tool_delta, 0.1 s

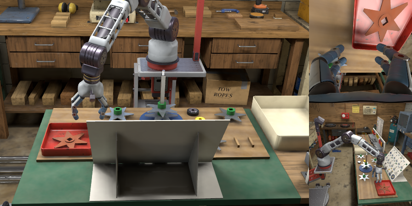R -229 750 1325, -12 99 9, -97 -10 -23, 78, tips 18 -47 146, 18 47 147, -18 47 146, -18 -46 146. Base. Camera 844, 1 47 89, 100 -3 0

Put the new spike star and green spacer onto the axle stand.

R477466498522501547499t500500500i500499499m500500500r500500500
